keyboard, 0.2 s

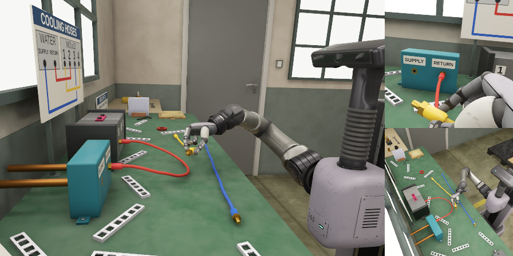R 3 226 706, -24 64 -73, -96 -25 10, 6, tips 13 25 104, 14 48 105, 6 38 53, -8 36 47. Base. Camera 1184, 1 23 97, 100 -4 0

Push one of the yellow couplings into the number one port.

> a20 r1 w16 e8 x6
